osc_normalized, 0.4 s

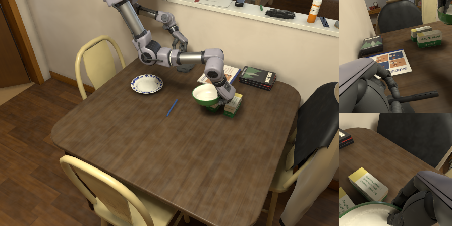R 540 -201 898, -32 28 -91, 95 8 -31, 0, tips 14 40 124, 21 53 126, 5 53 125, -11 48 122, -29 49 110. L 206 186 858, -1 -40 -92, -100 1 0, 0, tips 16 -34 108, 21 -52 110, 5 -45 62, -12 -43 56, -28 -40 51. Base. Camera 660 -1287 1752, -25 70 -67, 94 33 0

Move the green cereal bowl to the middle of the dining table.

[0.000, 0.000, 0.000, 0.000, 0.000, 0.000, 1.00, 0.000, 0.000, 0.000, 0.000, 0.000, 0.000, 0.000, 0.000, 0.000, 0.000, 0.000, 0.000, 0.000, 0.000, 0.000, 0.000, 0.000, 0.000, 0.000, 0.000, 0.000, 1.00, 0.000, 0.000, 0.000, 0.000, 0.000, 0.000, 0.000, 0.000, 0.000, 0.000, 0.000, 0.000, 0.000, 0.000, 0.000, -0.100, 0.164, 0.021]
